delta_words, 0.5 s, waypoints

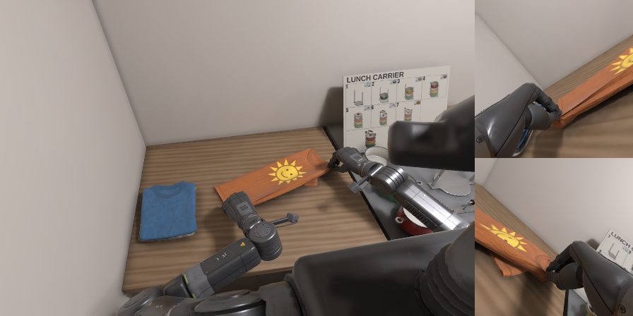R 310 714 685, -24 85 47, -38 -53 76, 0, tips 15 40 125, 22 50 126, 3 48 125, -12 47 122, -27 49 110. L -29 713 514, -24 84 48, 38 54 -75, 0, tips 13 -45 124, 22 -48 125, 7 -53 127, -12 -46 122, -28 -49 109. Base. Camera 764, -3 69 72, 100 4 0

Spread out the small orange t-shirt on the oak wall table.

R right 4 down 9 near 10t507544473i496474486m503487493r500500500l500500500 L right 4 down 9 near 10 tipnear 1t508461474i496525487m498515492r500500500l500500500 B499500500
